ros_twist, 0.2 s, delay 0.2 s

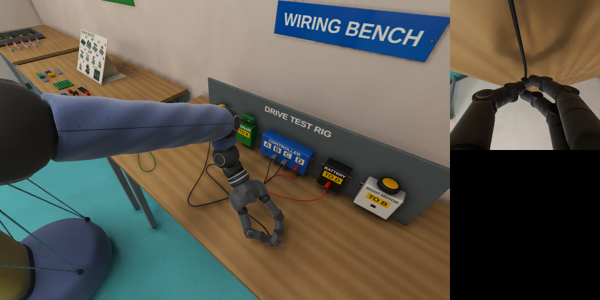R 770 -855 64, 1 -77 -64, 94 -20 26, 0, tips 0 -10 175, 15 15 178, -15 0 174. Base. Camera 501 -992 648, 45 58 -67, 78 -62 -1

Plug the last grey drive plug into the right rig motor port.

twist: {linear: {x: 0.055, y: -0.049, z: 0.119}, angular: {x: -0.16, y: 0.55, z: 0.75}}
gripper: {position: 0.000}
thumb: {thumb_x: 0.000, thumb_y: 0.039, thumb_z: -0.020}
index: {index_x: 0.000, index_y: -0.027, index_z: -0.016}
middle: {middle_x: 0.000, middle_y: -0.024, middle_z: -0.014}
cmd_vel: {linear: {x: 0.000, y: 0.000}, angular: {z: 0.00}}
